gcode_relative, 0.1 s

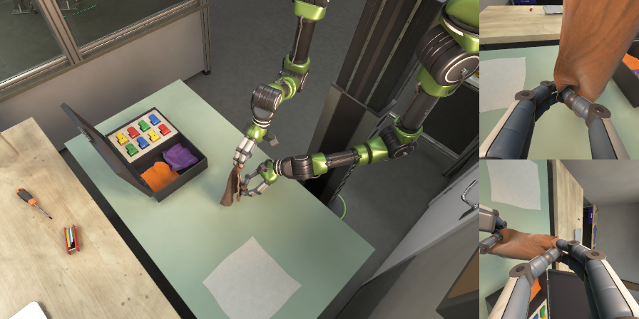R 515 -67 1186, 83 21 -52, 52 7 85, 0, tips 0 -6 146, 12 4 147, -12 4 147. L 506 -36 1015, 83 -17 -53, -23 -97 -4, 0, tips 0 8 147, 12 -2 148, -12 -4 148. Base. Camera 928 346 2084, -39 -39 -83, -74 67 3

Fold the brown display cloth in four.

T1 G91 G1 X-0.6 Y-3.5 Z-1.0 A3.0 B1.6 C-2.4 S0.0
T2 G91 G1 X-0.8 Y1.6 Z0.1 A1.5 B-0.5 C-1.4 S0.0
